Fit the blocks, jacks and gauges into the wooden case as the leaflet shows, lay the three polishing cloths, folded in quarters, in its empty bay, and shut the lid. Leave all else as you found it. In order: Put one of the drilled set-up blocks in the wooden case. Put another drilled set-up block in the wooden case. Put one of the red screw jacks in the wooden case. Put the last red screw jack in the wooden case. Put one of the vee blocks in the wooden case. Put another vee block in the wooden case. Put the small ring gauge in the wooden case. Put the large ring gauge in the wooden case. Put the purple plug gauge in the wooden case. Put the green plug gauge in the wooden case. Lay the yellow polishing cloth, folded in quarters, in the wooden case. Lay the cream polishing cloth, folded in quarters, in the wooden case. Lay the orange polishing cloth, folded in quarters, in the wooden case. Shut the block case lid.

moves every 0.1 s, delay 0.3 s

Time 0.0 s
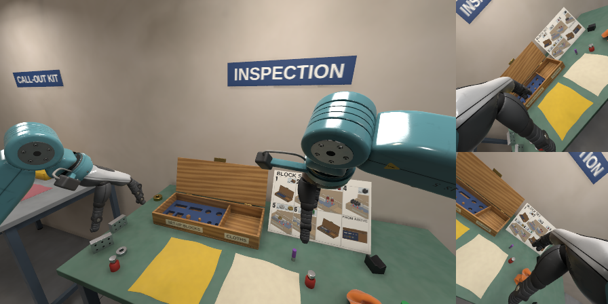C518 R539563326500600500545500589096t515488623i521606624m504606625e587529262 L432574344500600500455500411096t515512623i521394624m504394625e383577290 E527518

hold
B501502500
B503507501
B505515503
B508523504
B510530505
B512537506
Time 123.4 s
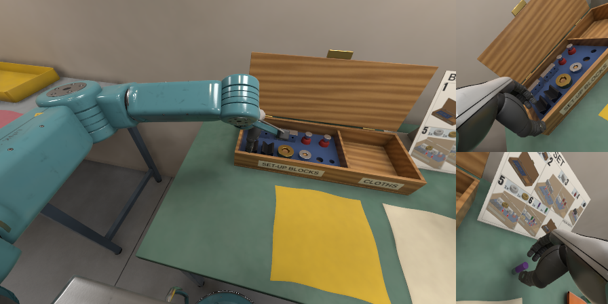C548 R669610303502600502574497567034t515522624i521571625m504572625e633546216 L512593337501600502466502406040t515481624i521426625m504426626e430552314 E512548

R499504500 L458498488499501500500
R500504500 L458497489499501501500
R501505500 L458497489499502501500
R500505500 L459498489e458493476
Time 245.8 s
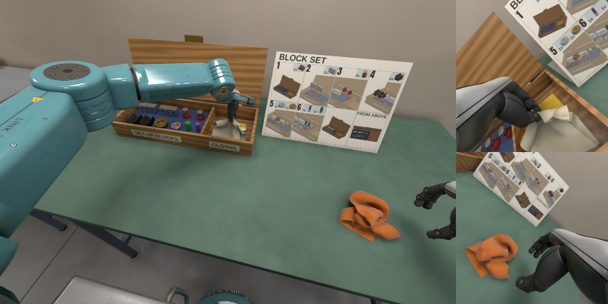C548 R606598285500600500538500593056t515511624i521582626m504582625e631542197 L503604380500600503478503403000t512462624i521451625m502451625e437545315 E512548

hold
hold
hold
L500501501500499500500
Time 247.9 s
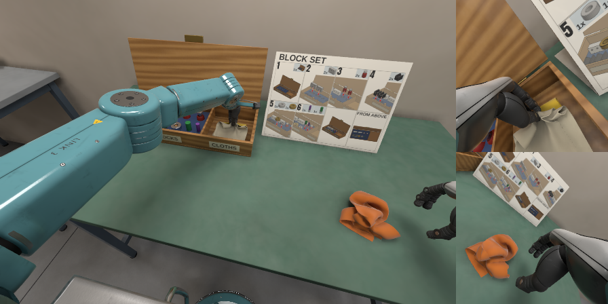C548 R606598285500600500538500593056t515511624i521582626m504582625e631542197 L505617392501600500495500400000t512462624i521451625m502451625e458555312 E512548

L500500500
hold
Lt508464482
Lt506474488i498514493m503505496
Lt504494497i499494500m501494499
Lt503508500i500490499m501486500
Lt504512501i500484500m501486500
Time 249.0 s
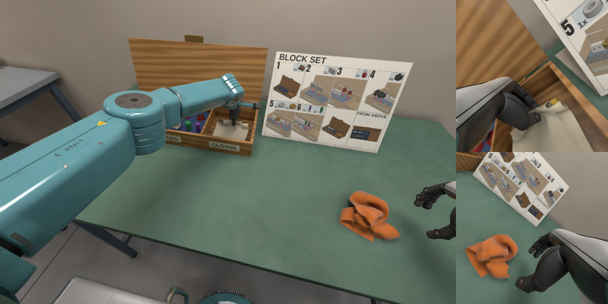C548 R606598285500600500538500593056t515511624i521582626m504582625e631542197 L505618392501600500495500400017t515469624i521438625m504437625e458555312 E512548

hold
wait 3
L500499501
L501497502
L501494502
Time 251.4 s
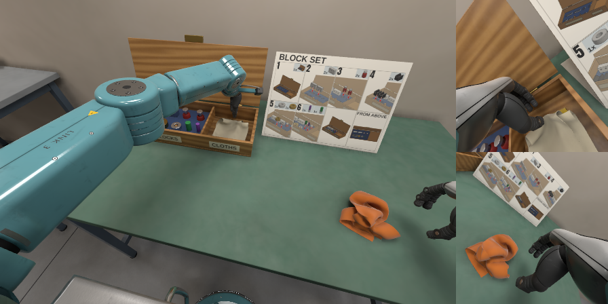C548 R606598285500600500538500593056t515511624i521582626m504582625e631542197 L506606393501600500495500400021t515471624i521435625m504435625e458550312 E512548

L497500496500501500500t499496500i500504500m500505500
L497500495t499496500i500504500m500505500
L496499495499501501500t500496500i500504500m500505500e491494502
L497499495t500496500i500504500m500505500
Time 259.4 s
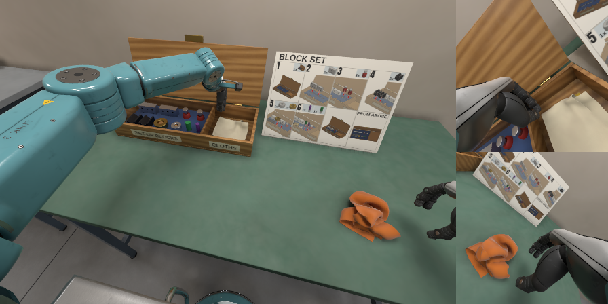C548 R606598285500600500538500593056t515511624i521582626m504582625e631542197 L493602393500600499488499401000t514458623i522449626m503450625e440546315 E512548

R500507499501503500500t500505500i500495500m500495500 L497485482t500519501i501481501m500483500
R499510499501504500500t500501500i500499500m500499500 L496485474500503500500t501518501i500481501m501483500e474486498
R499511499500505500500t500509499i500494499m500497499 L497487468500506500500i499489499m501488500e471485496
R499512498500505500500t500501500i500497500m500498500 L497491463500508500500
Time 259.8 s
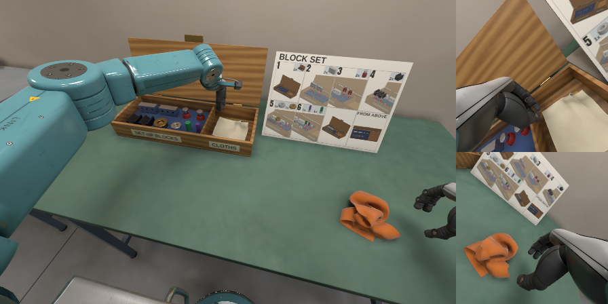C548 R606600285500600500541500591046t515517624i521578626m504577625e631542198 L492598388500600500487500401012t514467624i523439626m503441625e434543315 E512548

R500512499500505500500t500506500i500495500m500497500 L498495462499509500500
R500512499500505500500t501514497i500490498m500494499 L498496461499509501500i499500500
R500513499500504500500t500498500i500501500m500499500 L498496462499510500500
R499513499500503500500 L498496461499510500500
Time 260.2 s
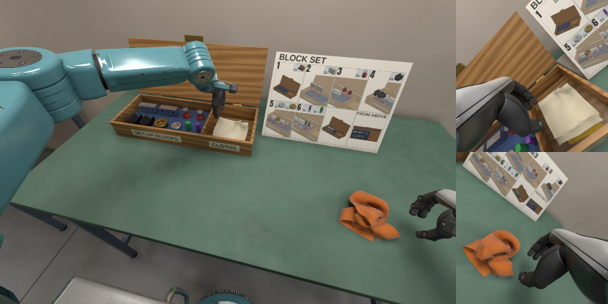C548 R606605284500600500547500588038t515521624i521573625m504575625e632543200 L491594373500600500477500403034t515478624i522428625m504429625e421538313 E512548

R499513499500503500500m500503501 L498497461499510500500t500499500e480495492
R500513499500503500500 L498497461500510500500e482494492
R500513500 L498497462499510500500
R500513500500501500500 L498497462499509500500
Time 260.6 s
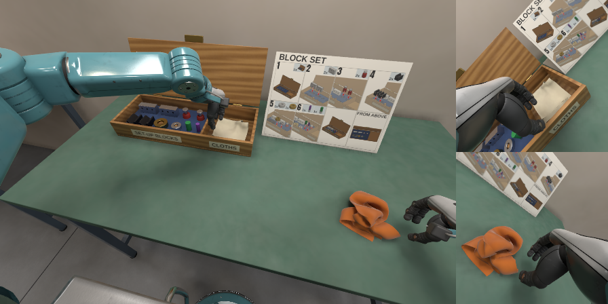C548 R606611284500600500552500586038t515521624i521574625m504574625e632545202 L490592357500600501463500407035t515478624i521429626m504429625e411537309 E512548

R500513500 L498496462499509500500
R500513500 L498496461499510500500
R500512499 L499496462499510501500
R500510500 L499497468500508501500e492496495
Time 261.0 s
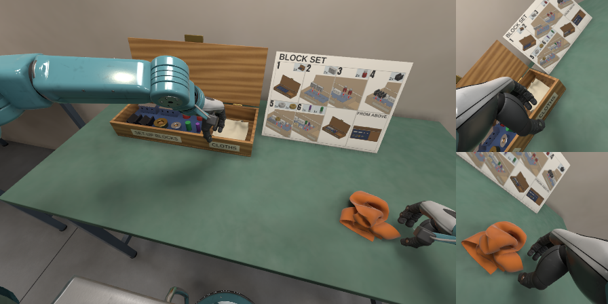C548 R606616284500600500554500584040t515519624i521574625m504574625e632546204 L489590340500600501451501413034t515478624i521429626m504429625e404536306 E512548

R501509500 L499498475500506500500e492494495
R500506500 L499499483499504500500e496497497
R500503500 L500499490499503500500
L500500496
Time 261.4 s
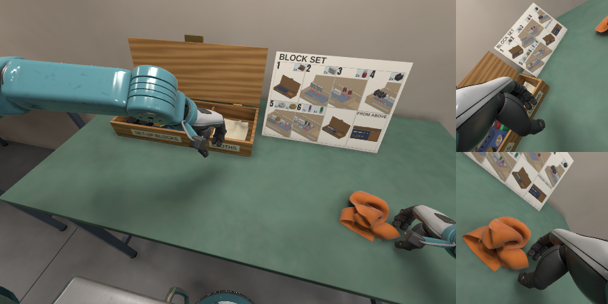C548 R606621284500600500554500584040t515519624i521574625m504574625e632547206 L488589327500600501441501419034t515477624i521429626m504429625e400535303 E512548

hold
R500500500
hold
hold
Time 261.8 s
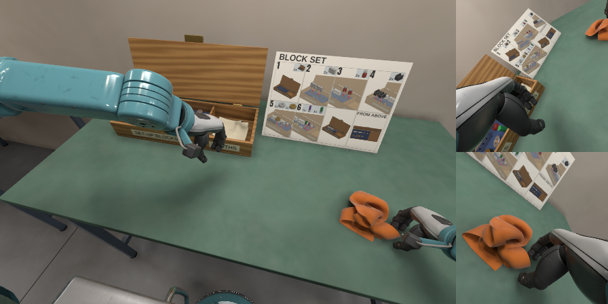C548 R606622284500600500553500584040t515519624i521574625m504574625e632547206 L488589324500600501439500421034t515477624i521429626m504429625e399535303 E512548

R500501500
R500502500
hold
R500502500
R500502500
R500502500
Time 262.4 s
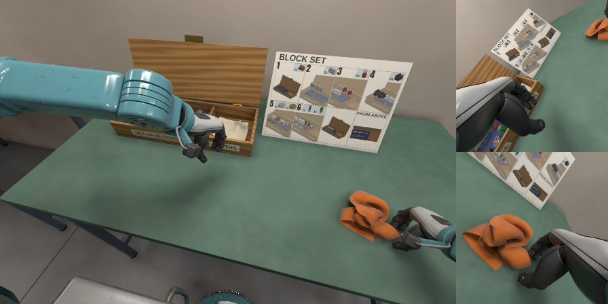C548 R606622284500600500553500585040t515519624i521574625m504574625e632548206 L488589324500600500439500421034t515477624i521429626m504429625e399535303 E512548

hold
hold
hold
Rt500505500i500495500m500495500
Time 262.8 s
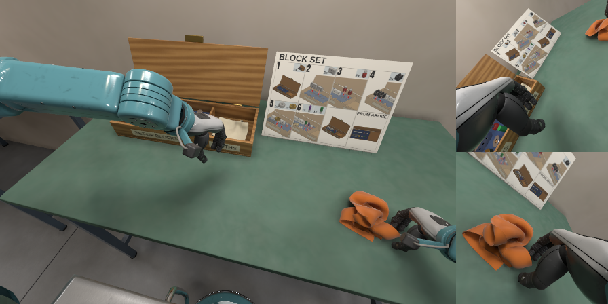C548 R606623284500600500553500585040t515519624i521574625m504574625e632548207 L488589324500600500439500421034t515477624i521429626m504429625e399535303 E512548

hold
Ri500495500m500495500
Rt500504500i500495500m500495500
R500501500i500495500m500495500
R500502500t500503500i500495500m500495500
Rt500503500i500495500m500495500
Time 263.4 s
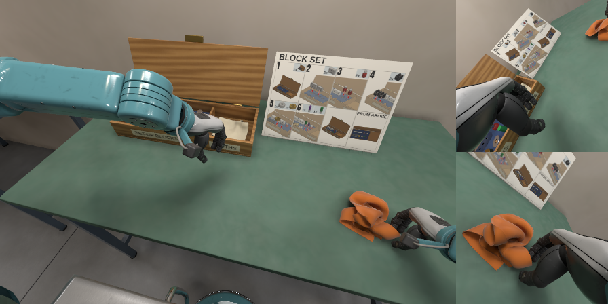C548 R606623284500600500553500585030t515524624i521569625m504569625e632548207 L488589324500600500439500421034t515477624i521429626m504429625e399535303 E512548

R500503499t500504500i500495500m500495500
Rt500504500i500495500m500495500
R500502500t500505500i500494500m500495500
Rt500505500i500494500m500495500
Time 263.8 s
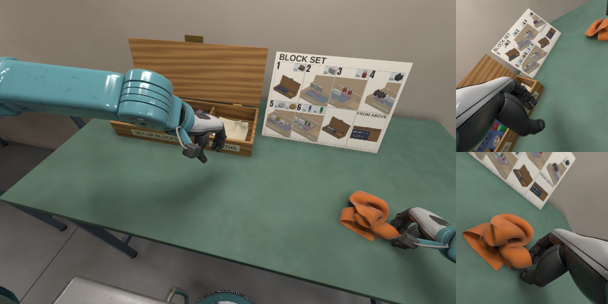C548 R606623284500600501553499585022t515526624i521563626m504563625e633548207 L488589324500600500439500421034t515477624i521429626m504429625e400535303 E512548

Rt500505500i500494500m500495500
R500502499t500505500i500493500m500495500
Rt500505500i500493499m500494500
Rt500506500i500492498m500494500
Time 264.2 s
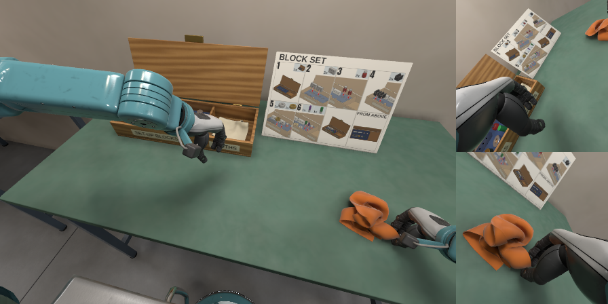C548 R606623284500600501553499584011t515530624i521557626m504557626e633548207 L488589324500600500439500421034t515477624i521429626m504429625e399535303 E512548

Rt500505500m500494500
Rt500506500
Rt500507499
R501502500t500508499
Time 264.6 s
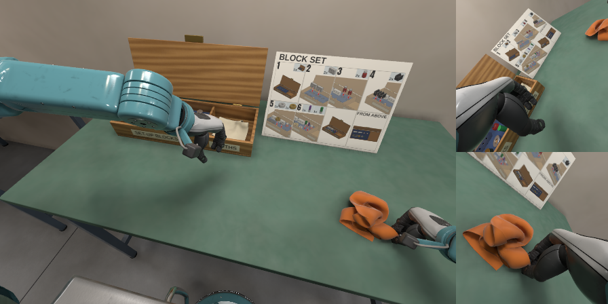C548 R606623284500600501553500585000t515535625i521549625m504550626e633548207 L488589324500600500439500421034t515477624i521429626m504429625e400535303 E512548

Rt500509499
Rt500509499
Rt500510499
R501502500t502517493i499490496m500495497
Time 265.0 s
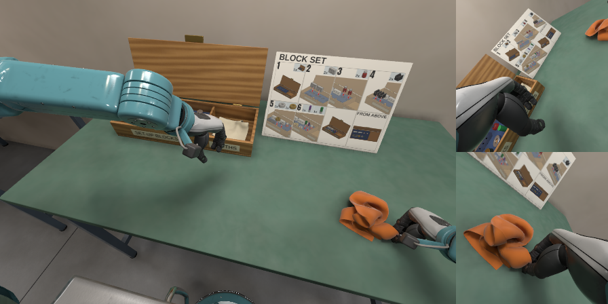C548 R606623284500600500553500585000t515537626i521549625m504547626e633548207 L488589324500600500439500421034t515477624i521429626m504429625e400535303 E512548

Rt503531486i497480490m501491494
Rt505541478i496473485m502488492
Rt505539480i495475486m502490494
hold
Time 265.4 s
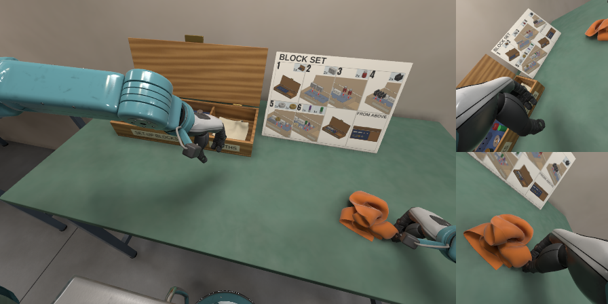C548 R606623284500600500553500585000t515541626i522550626m504546625e633548207 L488589324500600500439500421034t515477624i521429626m504429625e400535303 E512548

R500501500
R500502500
hold
R500502500 L500500500
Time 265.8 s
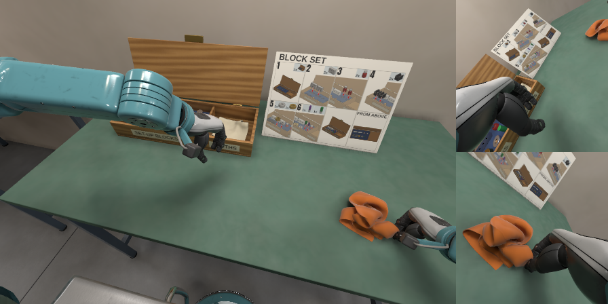C548 R606623284500600501553500585000t514546624i523549625m504545624e633548207 L488589324500600500439500421034t515477624i521429626m504429625e399535303 E512548

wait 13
R500498500
R500496501
R499490501
R498485501
R498480502499500500500
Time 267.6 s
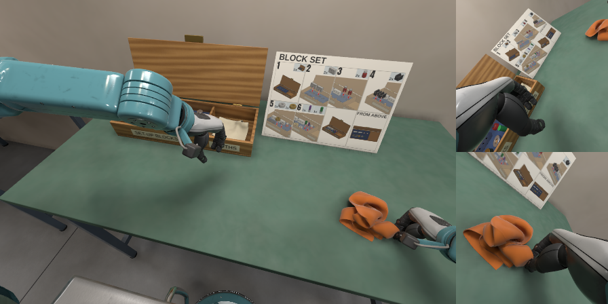C548 R606622284500600500553500585000t514547624i523549625m504545624e632548206 L488589324500600500439500421034t515477624i521429626m504429625e399535303 E512548

R497477503499499500500
R496475503499498500500
R495475503499498501500
R495476503499498501500
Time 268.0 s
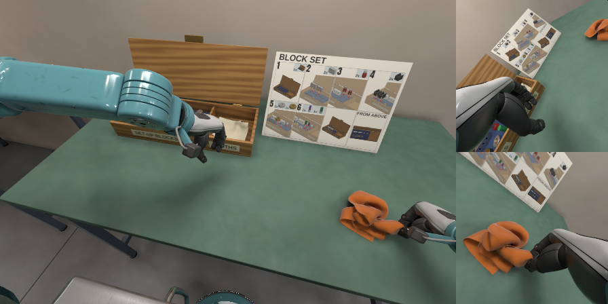C548 R605615284500600500553500585000t514547624i523549625m504545624e632546205 L488589324500600500439500421034t515477624i521429626m504429625e399535303 E512548

R495477503498497501500
R495480503
R496484503499498500500
R498489502
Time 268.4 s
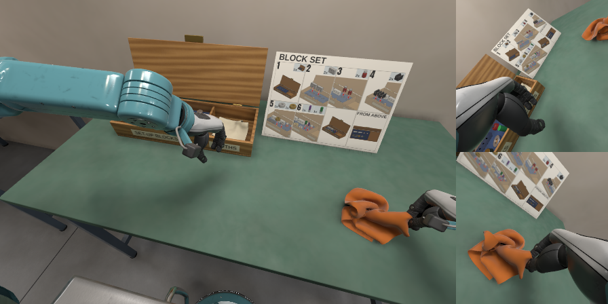C548 R603604286499600498550503587000t514547624i523549625m504545624e632544205 L488589324500600500439500421034t515477624i521429626m504429625e399535303 E512548

R499494501
hold
R500499500
hold
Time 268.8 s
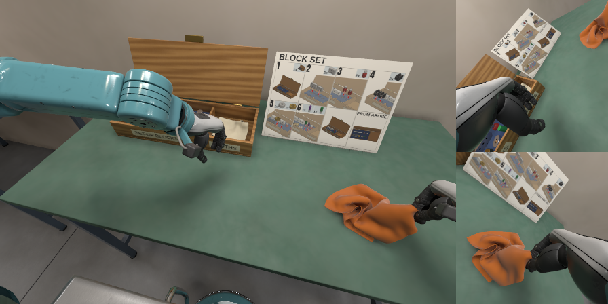C548 R602599286499600497548503588000t514547624i523549625m504545624e633544206 L488589324500600500439500421034t515477624i521429626m504429625e399535303 E512548

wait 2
R502501500 L504500499i500502500m500501500
R503502501 L509501498t501495499i500505499m500502499
R506503501500501500500 L516503496500501500500t500499500i500502500m500502500
R509503501501501500500 L522504494t500496500i500503500m500502500
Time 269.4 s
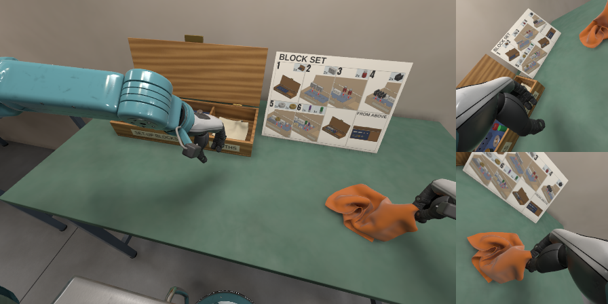C548 R602599286499600497548503588000t514547624i523549625m504545624e633544206 L488589324500600500439500421034t515477624i521429626m504429625e400535303 E512548

R511504501501501500500 L528504492500501500500t501492499i500506499m500503500
R513504502501501500500 L532504491500502500500t500501500i500499500m501500500
R514505502501502500500 L534505491m500499500e535501514
R514505502 L535506491500501500500e537500512
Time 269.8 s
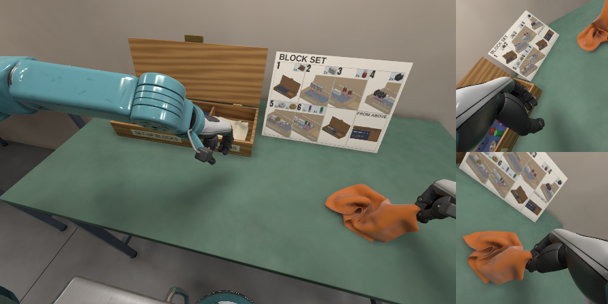C548 R605600287499600497549503587000t514547624i523549625m504545624e632543204 L496590322500600500438500422028t515474624i521433625m504431625e409535308 E512548

R514505502501502499500 L535506491500501500500t500502501e536501510
R513505502501502499500 L534505491500502499500e536502507
R513507501 L534505491
R513507502501502500500 L535505491500502500500
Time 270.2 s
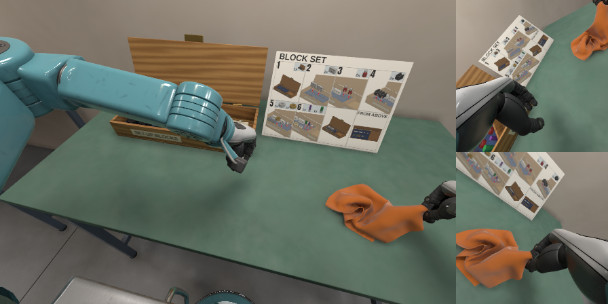C548 R610602288499600498551502586000t514547624i523549625m504545624e632543202 L510592318499600500436500423030t515476624i521431625m504431625e425535313 E512548

R513507502 L535505491
R512507501501502500500 L534505490500502499500
R513507501 L534505491e534503498
R512508502500502500500 L534506492
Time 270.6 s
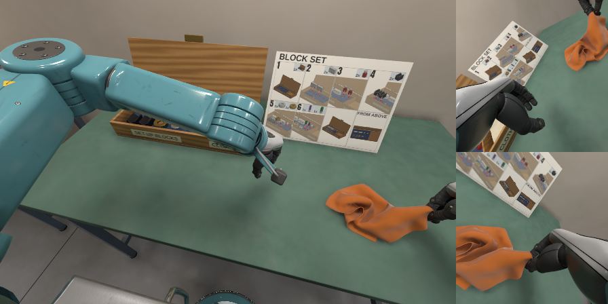C548 R616605288499600500554501584000t514547624i523549625m504545624e632543201 L525594314499600500434499425030t515476625i521431625m504431625e440537315 E512548

R512508502500502500500 L534508492501501500500
R512509501500502500500 L534511492
R512509501500502499500 L533513493500501500500
R512509501500502499500 L533514494
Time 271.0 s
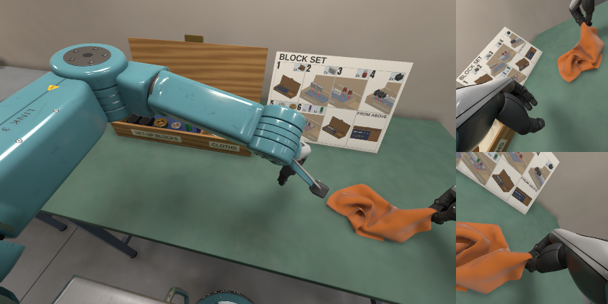C548 R621608289499600500556501583000t514547624i523549625m504545624e632543201 L540597310500600500433500425030t515476625i521431625m504431625e455539313 E512548

R511508501501502500500 L532515495e527526489
R512509501501502500500 L532515496e525535487
R511509501500502500500 L531517496e525536484
R511509502500502500500 L531517496e525526482
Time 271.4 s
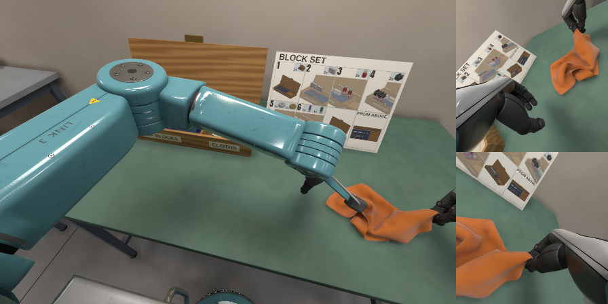C548 R626612290500600500558500582000t514547624i523549625m504545624e632544201 L554602307499600500432499426030t515476625i521431625m504431625e468546309 E512548

R509507501 L526514496
R507506501500501500500 L521510497
R505504501 L514507498
R503503501 L508504499
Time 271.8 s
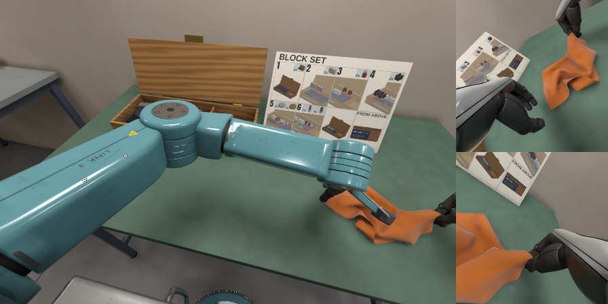C548 R631616290500600500560500580000t514547624i523549625m504545624e632544202 L567609306499600500432499426030t515476625i521431625m504431625e479557302 E512548

L504502500
hold
hold
hold
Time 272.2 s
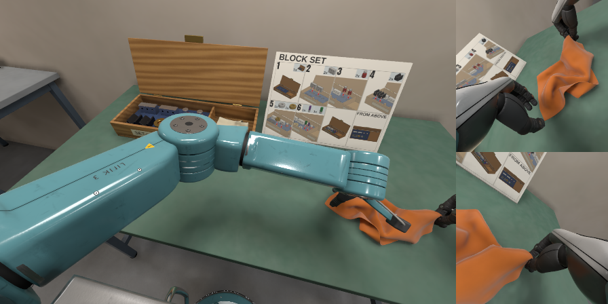C548 R633618291500600500560500580000t514547624i523549625m504545624e632545203 L572612305499600500433499426030t515476625i521431625m504431625e483559299 E512548

L500501500500501499500
L502503501500502499500
L503506502500503500500
L505507502500505500500e501508497
L506509503500506500500e501513496
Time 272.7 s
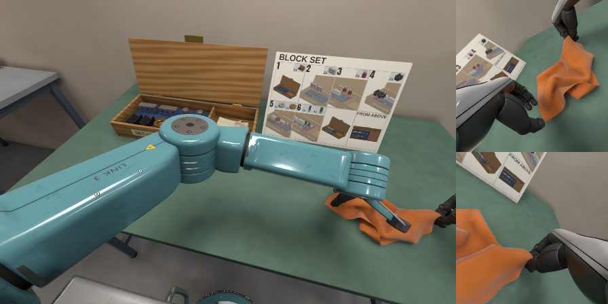C548 R633618291500600500560500580000t514547624i523549625m504545624e632545203 L573612305500600500432500427030t515476625i521431625m504431625e483559299 E512548

L507511503500507500500e502512495
L507513503500506500500
L505513502500505499500
L503512502500504499500
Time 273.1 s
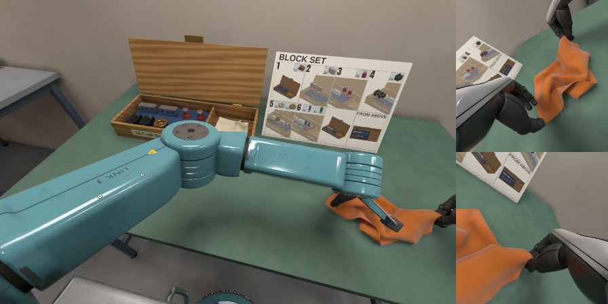C548 R633617290500600500560500580000t514547624i523549625m504545624e632545203 L575616306500600500427500432030t515476625i521431625m504431625e484563298 E512548

R500500500 L501510502
L501506501
L501503500
hold
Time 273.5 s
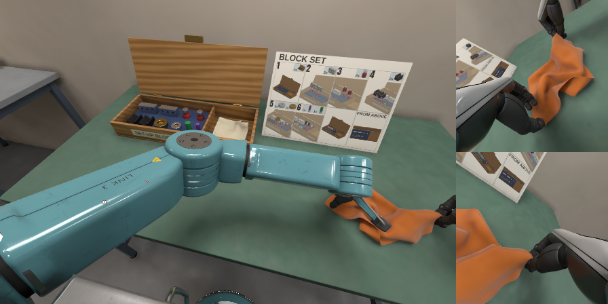C548 R633617291500600500560500580000t514547624i523549625m504545624e632545203 L577621307501600500422500438030t515476625i521431625m504431625e484566296 E512548

L500501500
hold
hold
hold
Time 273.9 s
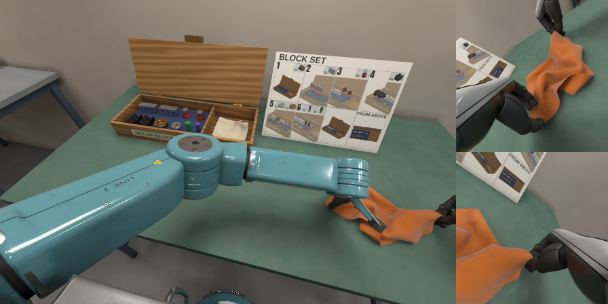C548 R633617290500600500560500580000t514547624i523549625m504545624e632545203 L577622307501600500422500438030t515476625i521431625m504431625e484566296 E512548

L500501500
L500503500
L500504499
L499503499
L499504500
hold
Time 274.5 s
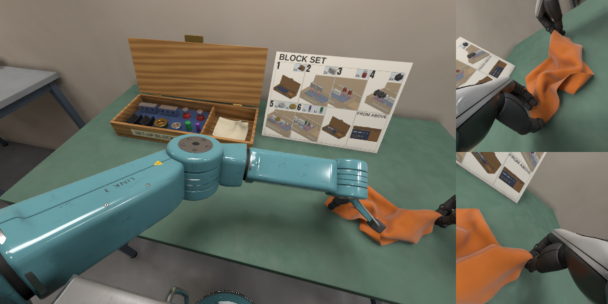C548 R633617291500600500560500580000t514547624i523549625m504545624e632545203 L577623307501600500422501438030t515476625i521431625m504431625e484566296 E512548

hold
Lt500497500i500503500m500502500
Lt500494500i500505500m500504500
Li500505500m500504500
Lt500494500i500505500m500504500
Lt501494500i500505500m500504500
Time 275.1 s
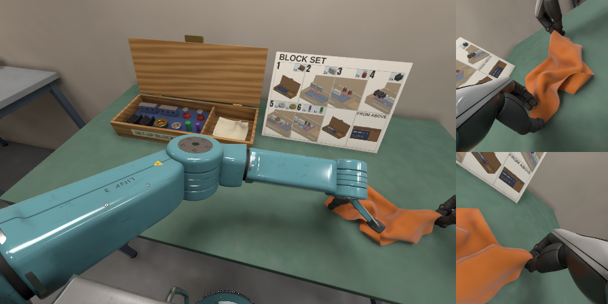C548 R633617291500600500560500580000t514547624i523549625m504545624e632545203 L577623307501600500422501438026t515474625i521433625m504433625e484567296 E512548

Li500505500m500504501
Lt501493500i500506500m500504501
Lt500493499i500506500m500505500
Lt500493500i500506500m500505500
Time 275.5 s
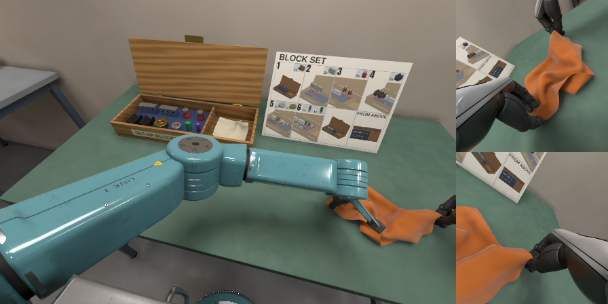C548 R633617291500600500560500580000t514547624i523549625m504545624e632545203 L577623307501600500422500438016t515469625i521439626m504438625e484567296 E512548

Lt500494500i500506500m500505500
L499504500500500501500t500494500i500506500m500505500
Lt501492500i500507499m500506500
Lt501493499i500503499m500506500
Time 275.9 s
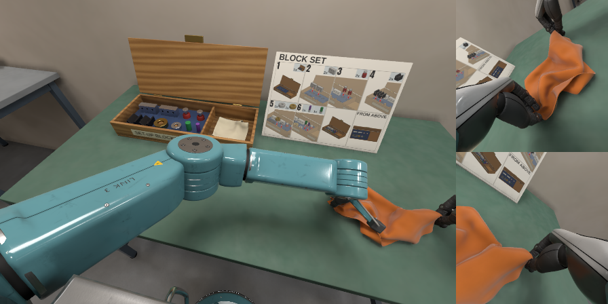C548 R633617291500600500560500580000t514547624i523549625m504545624e632545203 L577623307501600500422501438004t515464625i521445626m504444626e484567296 E512548

Lt501496498m500506499
Lt502488496i499508497m500503498
L499504501t503474490i498516493m501506496
Lt505461482i497522489m501510494
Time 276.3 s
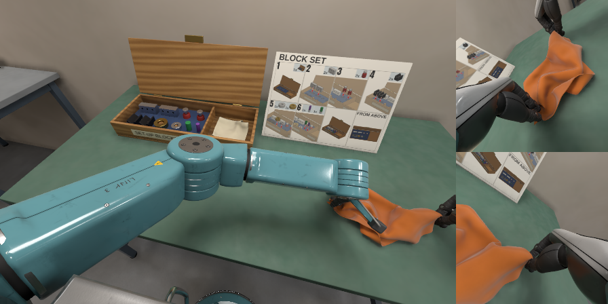C548 R633617291500600500560500580000t514547624i523549625m504545624e632545203 L577623307501600500422501438000t514463626i521449626m504449626e485566296 E512548

Lt507458479i497523487m501511493
Lt507459479
L499504501t507462480i497518489
Lt507465481
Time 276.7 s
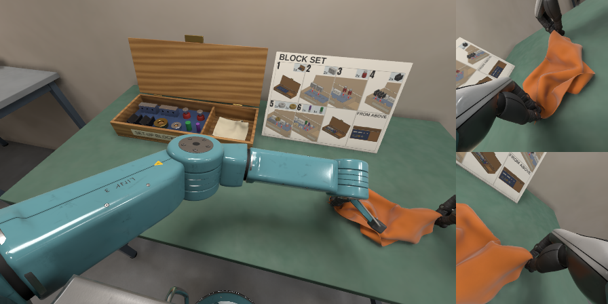C548 R633617291500600500560500580000t514547624i523549625m504545624e632545203 L577623307500600500422500438000t512458625i521456623m502450625e485566296 E512548

Lm503513494
L500504500t508466482
hold
hold
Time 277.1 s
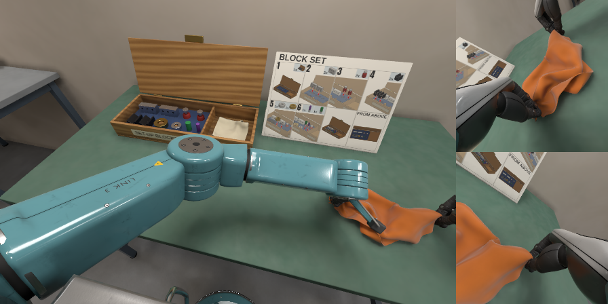C548 R633617291500600500560500580000t514547624i523549625m504545624e632545203 L577623307501600500422501438000t512453624i521458622m502448625e485567296 E512548

hold
hold
L499503501
hold
L500504501
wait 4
R500497500 L498500500
R500494500 L497497500500499500500
R499489501500499500500 L495490501500498500500
R497484501500498500500 L494483500500497500500
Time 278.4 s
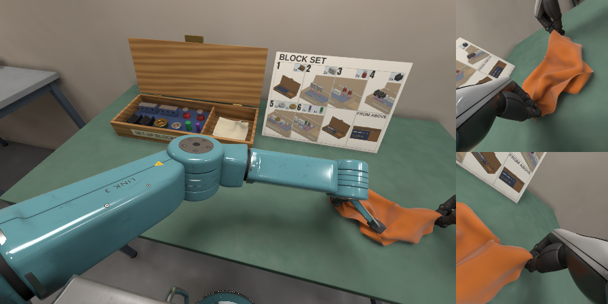C548 R633617291500600500560500580000t514547624i523549625m504545624e632545203 L577623307500600500422501438000t512453624i521458623m502448625e485566296 E512548

R494480500499496500500 L491478500499496500500
R491479500499496500500 L488476500499496501500
R488478500499496501500 L486475500499495501500
R486479500499496501500 L484476499499495501500
